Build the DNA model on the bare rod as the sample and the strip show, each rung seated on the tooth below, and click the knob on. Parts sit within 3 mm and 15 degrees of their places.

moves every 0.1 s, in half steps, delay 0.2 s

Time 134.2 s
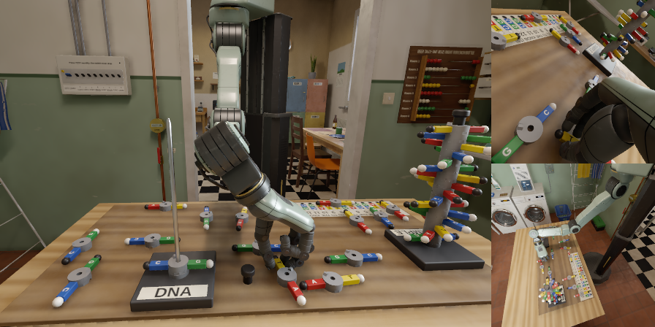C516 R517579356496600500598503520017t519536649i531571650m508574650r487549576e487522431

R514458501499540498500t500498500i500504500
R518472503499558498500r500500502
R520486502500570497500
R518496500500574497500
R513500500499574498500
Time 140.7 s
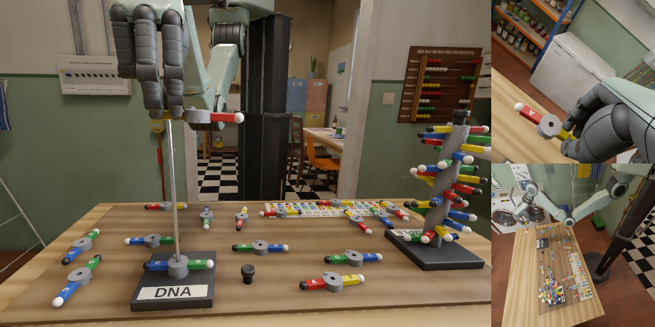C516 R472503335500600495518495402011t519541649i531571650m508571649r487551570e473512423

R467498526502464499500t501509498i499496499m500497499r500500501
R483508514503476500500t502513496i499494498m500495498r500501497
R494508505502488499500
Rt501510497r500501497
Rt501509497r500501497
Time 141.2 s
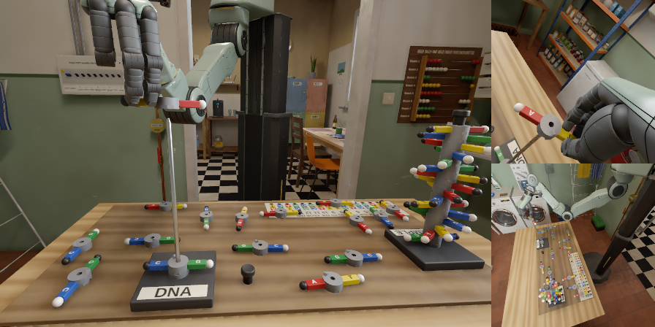C516 R462500341502600495552495415009t519542648i531570650m508571649r487550572e459507423

hold
R501502502t501509498
R501510502t501510497
R501520502t501512497m500495498
R500526500t502511497
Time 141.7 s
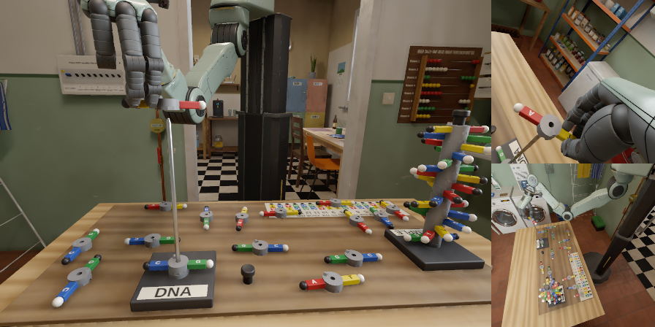C516 R462501341503600495552494415009t519542649i531570650m508571649r486551568e458507423

R500528500
R500532500t501509498m499496499
R500542500t501508498i499496499
R500564500500498500500
R500584500500496500500t501506498i499497499m500497499
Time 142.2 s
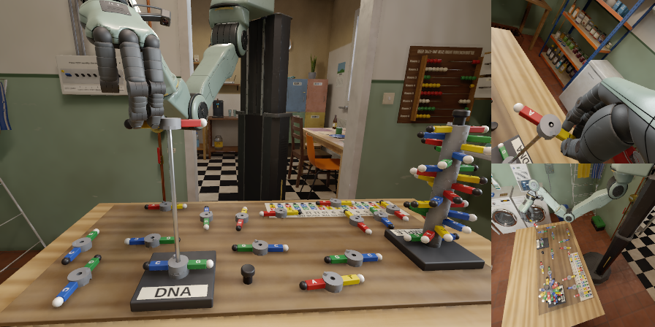C516 R462509341503600495552495415009t519542649i531570650m508571649r486551568e459512426

R500598500500494500500t501505499m500498499r500500501
R502604499500494500500t501504499i499498499m500499499r500499502
R502604499500494500500t501503499r500499504
R502604499500492500500m500499500r500499504
R502606499498492501500t501506498i500497499m500498499
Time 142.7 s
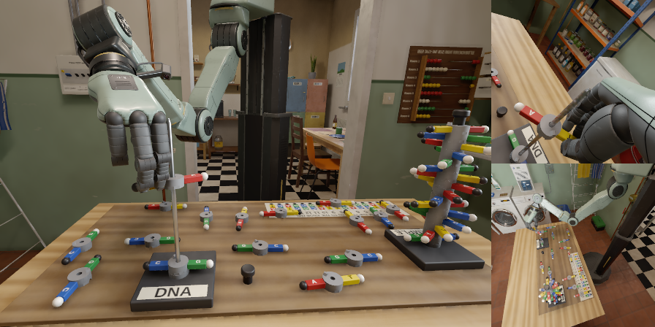C516 R462535341503600496556495417010t519541649i531570650m508571649r487551569e462522435

R500604500498494501500t501510498i500495499m500496499r500500499
R500592500500496500500t501514496i499493498m500494498r500500497
R500578500t501514496i499492498r500501497
R500554500497498500500t501511497i499494498m500495498r500501497
R500532500t501508498i499495499m500496499
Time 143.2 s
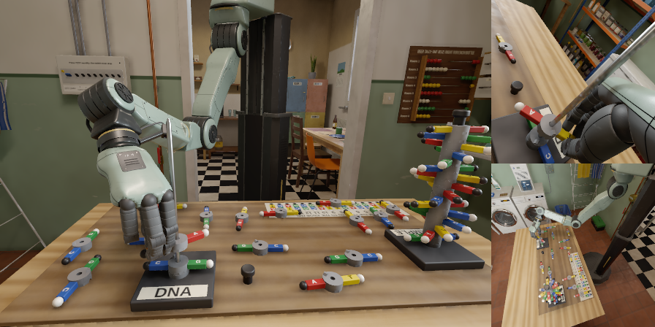C516 R462562341503600497561496421009t519542649i531570650m508571650r487550570e464529442

R500512500t501506499i499497499m500497499
Rt501504499m500498499r500500501
Rt501503499i500498499r500499502
R500502500r500499503
Rt500502499i500499499m500499499
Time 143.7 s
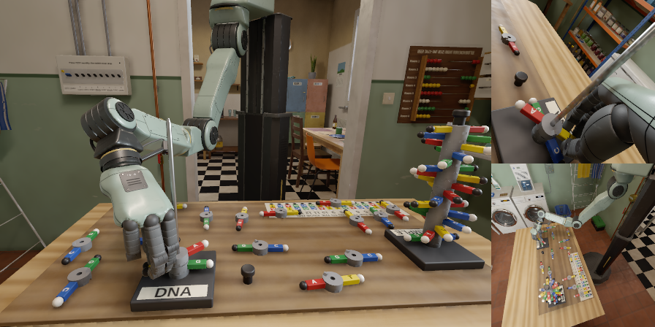C516 R462568341503600496562494421010t519542649i531570650m508571650r487551568e464530444

Rt500501500i500499500m500499500r500500499
R500498500t500500501i499500500m500501500r500501498
Rt500499500i500501500
Rm500501500
Rt500499499i500501500m500502500
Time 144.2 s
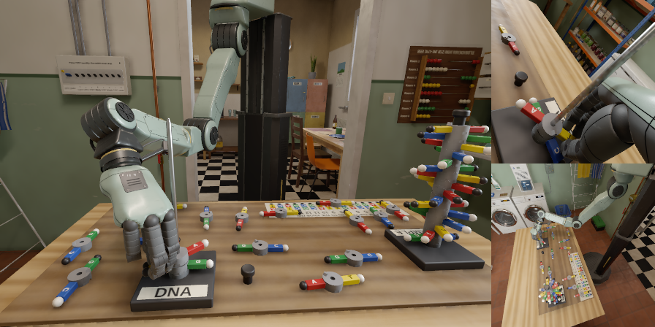C516 R462568340503600496562495421012t519540649i531571650m509572650r487551569e464530444

R500496500t500497500i500503500m500503500
R500482500t500494500i500507500m500506500r500499503
R495468504500502500500t500492500i500509500m500508500r500499506
R473460515500510500500i500506500m500505500r500497508
R448464531500518500500r500499506
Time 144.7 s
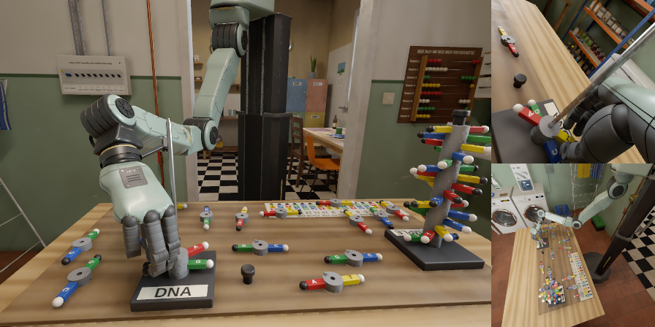C516 R462566340503600496561494421021t519536649i531576650m509577650r487551570e464530443

R431484558500522500500t501499500r500499505
R427506587502526499500
R441514607503526500500
R456514615501522502500
R468516621501520502500
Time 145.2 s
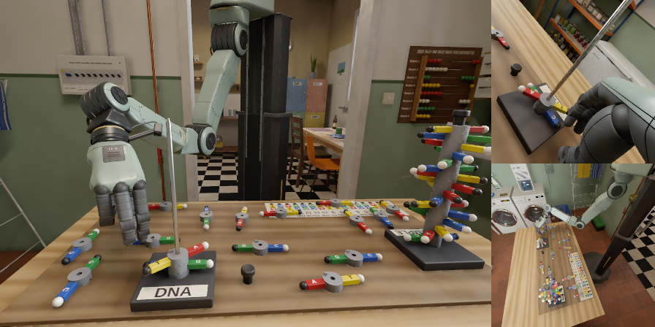C516 R446561356503600495545494411030t519531649i531580650m509581650r487549579e461536453

R472516623503520500500
R474518624503520500500
R474518624502520499500
R476520624502520499500
R477522621503518500500
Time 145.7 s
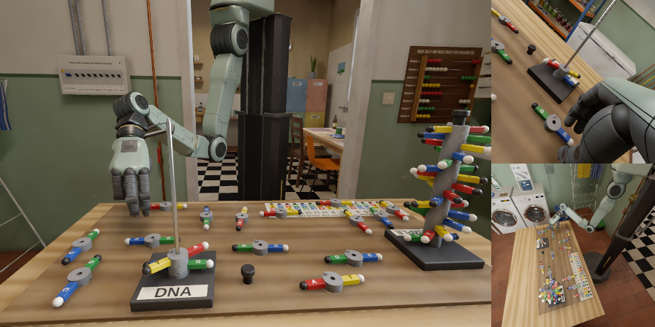C516 R437565390501600494526494404030t520531649i531580650m509581650r487549579e468549480

R478522607503518500500
R481524589503516500500
R486526561503510500500
R493526535503506500500
R499516514
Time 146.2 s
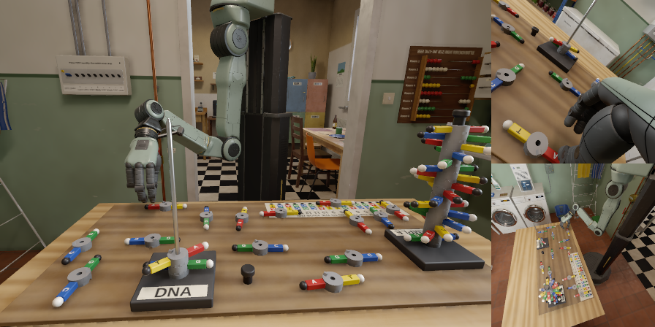C516 R431571419501600494509493401030t520531649i531580650m509581650r487549579e481553501

hold
hold
R500516500t500502500i500498500m500498500
R498532501t500506500i500495500m500495500
R500530500t500509500i500495500
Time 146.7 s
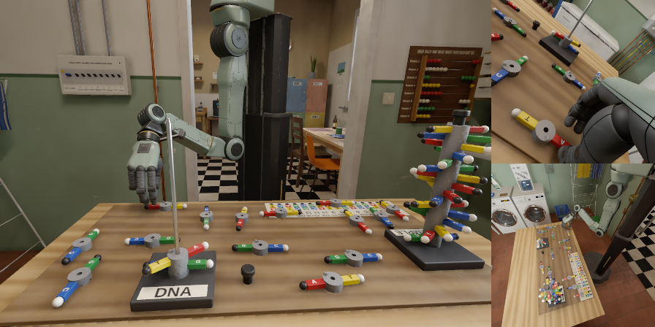C516 R431574422500600494507494400030t520531649i531580650m509581650r487549579e484553504

R500518500t500505500i500495500m500495500
R500508500t500504500i500495500m500495500
Rt500501500i500498500m500498500
R500502500t501512497i499495499m499495498r500500499
Rt503528489i498487495m499488494r500500497
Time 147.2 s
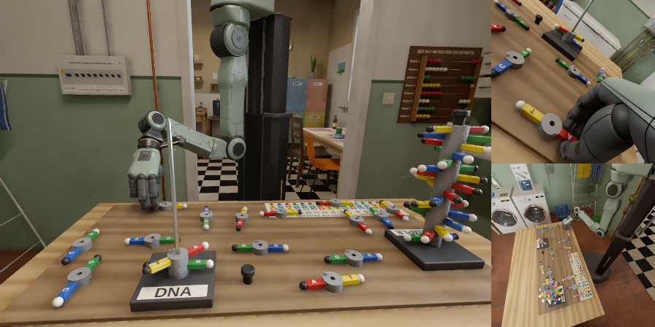C516 R431579422500600495507495400015t520539649i531573650m509573650r487549579e486553506

Rt504534486i497484494m499484493r500500496
Rt503530487m499485493
R500496500t503528488r500500497
R500484500t503526489m499487494r500500497
R500468497t502524490i498487495m499488494r500500497
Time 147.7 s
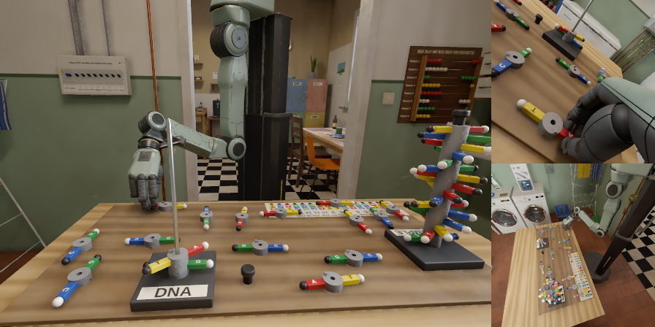C516 R431579422500600495507495400008t520544648i530571649m508571649r487549576e486553506

R503448485500498500500t502522491m499489495r500501497
R509432467500494500500t502519493i499489496m499490496r500501497
R514426442502492499500t502518493r500501497
R517424418502490499500i499490496m500491496r500501497
R520426405500488500500t501517494i498490497
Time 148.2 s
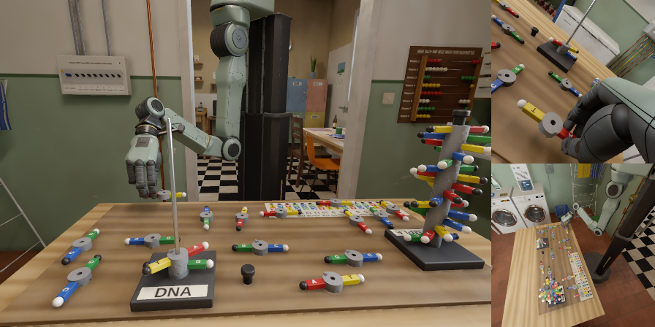C516 R432566417500600495510495401008t520544648i530571649m508571649r487550571e481553501

R520430402500486500500r500501498
R519434401499488498500t502520493m499490496r500501499
R517436399499488498500i499490496
R514436399499488498500t502519493m499491496
R514434399497490500500t501518493
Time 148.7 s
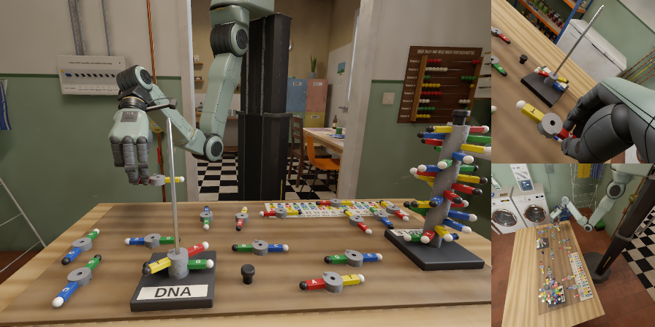C516 R438547390501600496521496402008t520544648i530571650m508571649r487551567e464547477

R517428405497488500500t501517494i498491497m499492496
R521422410497486500500t501518494m499491496
R528416419497486500500t502520493i498490497
R536412428498484501500i499489496
R546414433500482500500m500490496
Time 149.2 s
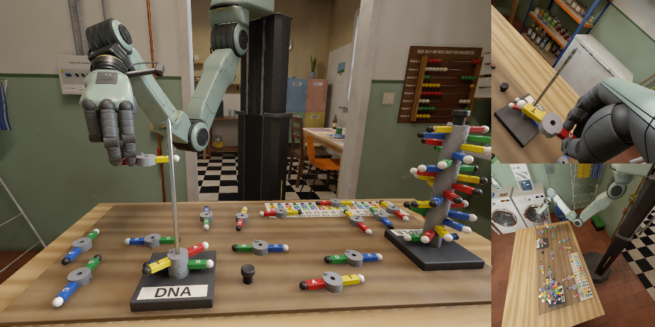C516 R443526363502600496533495406008t520543648i530571649m508571649r487551567e456532450

R554416437499482498500m500491496
R554428446497484500500
R551444458497488500500t501518493i498491497
R540466469
R524482479
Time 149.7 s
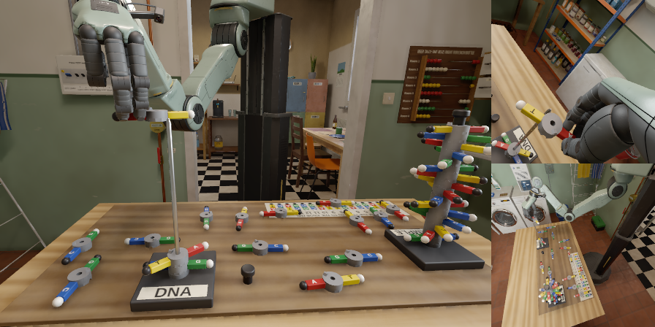C516 R457504346502600496548496412008t520543648i531571649m508571649r487551567e456513428

R511494491
hold
R500500500t502519493i498490496
hold
R500502500
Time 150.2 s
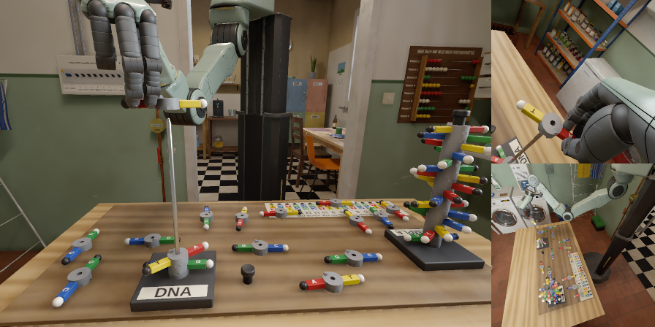C516 R462501342502600496549495413008t520543648i530571649m508571649r487551567e459508424

R500510500t502521492i499489496m499490495
R500518503t502522492m499489495
R500522503i499488496
R500524500t502523491
R500526500
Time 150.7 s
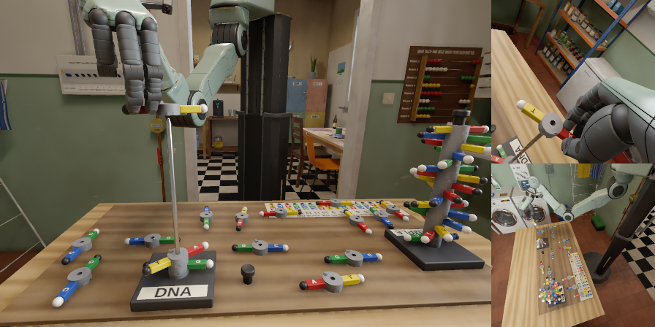C516 R462504342503600496549495413008t520544648i531571649m508571649r487551567e459510425

R500530500500496500500t502522492i498489496
R500542497500490500500
R503560495500482500500t502521492m500490495
R505576493500472500500t502520493i498490496m500491496
R505584491500464500500t502519493
